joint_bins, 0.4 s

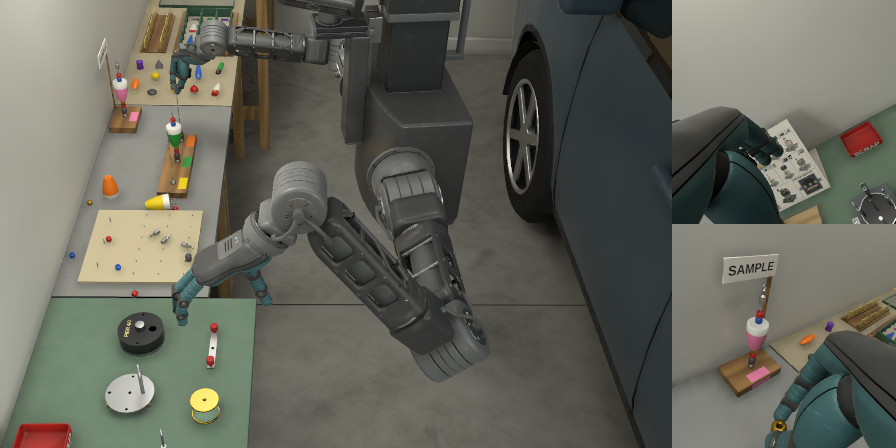R joints -20 63 27 100 39 -68 75, 481 -651 204, 31 14 -94, 39 -92 -1, 3, tips 15 33 124, 16 58 126, 6 44 70, -10 41 61. L joints -9 85 60 104 90 -104 10, 382 529 552, 0 0 -100, -100 0 0, 96, tips 15 12 123, 21 -106 124, 4 -106 125, -13 -107 122. Torso joints 454. Base. Camera 375 1339 1389, -14 -75 -65, -99 15 4

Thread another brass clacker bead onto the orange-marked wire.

128 127 126 127 126 130 129 0 128 128 128 128 128 128 128 128 128 128 128 128 128 128 128 128 128 128 128 255 128 128 128 128 128 128 128 128 128 128 128 128 128 128 128 128
